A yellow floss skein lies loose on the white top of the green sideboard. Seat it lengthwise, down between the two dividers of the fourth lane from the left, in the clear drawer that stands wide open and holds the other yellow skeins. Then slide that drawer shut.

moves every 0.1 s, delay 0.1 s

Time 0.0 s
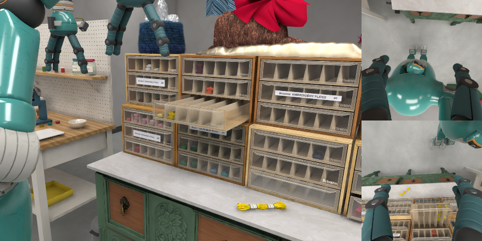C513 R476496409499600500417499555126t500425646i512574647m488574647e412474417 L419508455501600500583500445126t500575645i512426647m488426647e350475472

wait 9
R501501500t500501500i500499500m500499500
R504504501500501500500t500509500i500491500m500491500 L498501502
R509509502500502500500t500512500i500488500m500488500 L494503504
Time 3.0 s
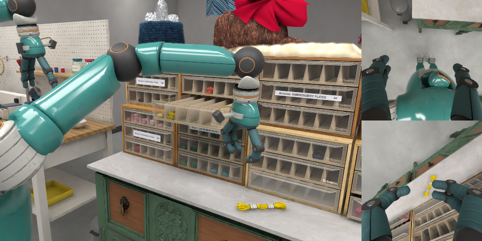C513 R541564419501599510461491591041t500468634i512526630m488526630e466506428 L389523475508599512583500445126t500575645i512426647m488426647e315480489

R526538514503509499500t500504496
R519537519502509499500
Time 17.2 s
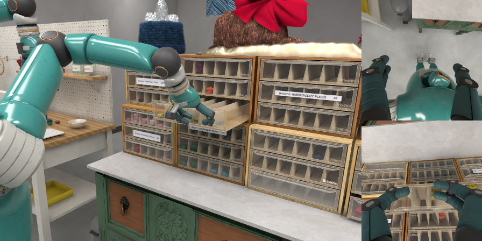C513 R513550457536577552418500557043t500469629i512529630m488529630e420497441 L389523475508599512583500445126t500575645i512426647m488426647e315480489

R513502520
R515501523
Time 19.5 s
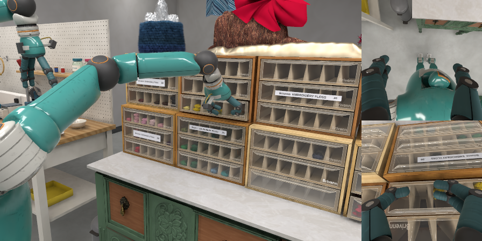C513 R540551495536577553418500557044t500469629i512529630m488529631e447512444 L389523475508599512583500445126t500575645i512426647m488426647e315480489

R503500503
R503500503
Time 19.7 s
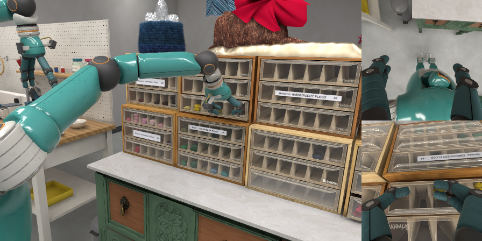C513 R540551495536577553418500557044t500469629i512529630m488530631e447512444 L389523475508599512583500445126t500575645i512426647m488426647e315480489

R502500503m500501500
R502501504
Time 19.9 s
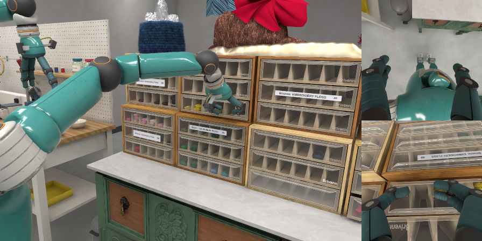C513 R541551496536577553418500557044t500469629i512529630m488530631e448513444 L389523475508599512583500445126t500575645i512426647m488426647e315480489

R502501504
R502500503
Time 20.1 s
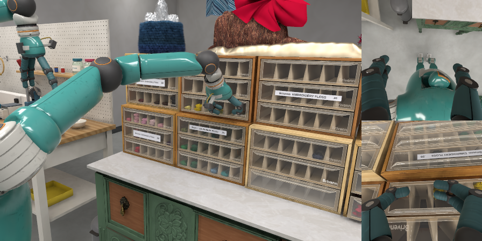C513 R541551497537577553418500557044t500469629i512529630m488530631e449513444 L389523475508599512583500445126t500575645i512426647m488426647e315480489

R503500503
R503500504
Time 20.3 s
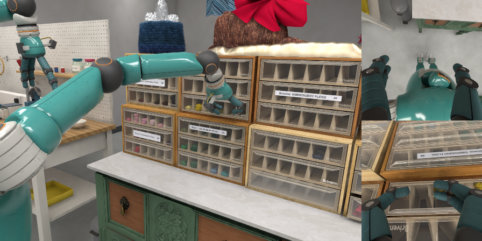C513 R542551497536577553418500557044t500469629i512529630m488530631e449513444 L389523475508599512583500445126t500575645i512426647m488426647e315480489

R500500500m500500501
hold
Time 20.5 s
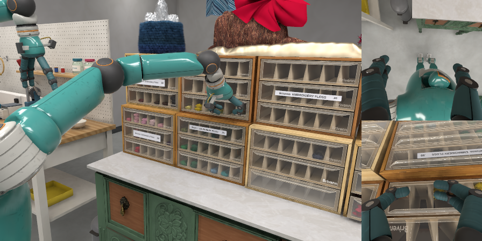C513 R542551497537577553418500557044t500469629i512529630m488530631e450513443 L389523475508599512583500445126t500575645i512426647m488426647e315480489

hold
Rm500499500
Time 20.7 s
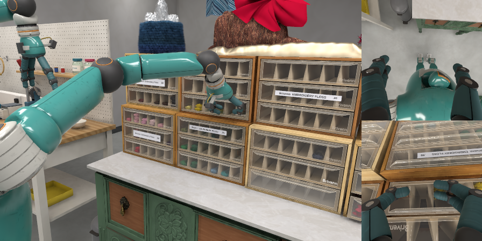C513 R542551497537577553418500557044t500469629i512529630m488530631e449513443 L389523475508599512583500445126t500575645i512426647m488426647e315480489

hold
hold
R498500497t500498501i500503501m500503501
